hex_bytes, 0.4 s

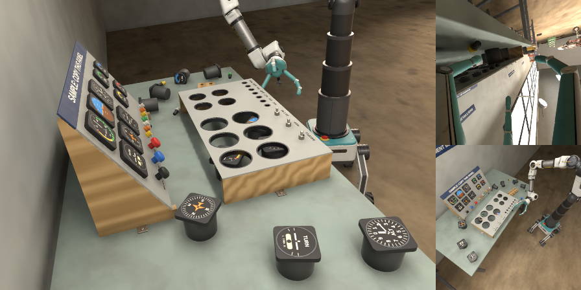R 181 502 1166, -8 15 -99, 73 -66 -16, 136, tips 0 -75 199, 64 37 200, -65 37 200. Base. Camera 1392, -4 53 85, 100 8 0

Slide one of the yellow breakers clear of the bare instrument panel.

75B6C29B691187983651880087B80D76F7B38168877B4816800800800
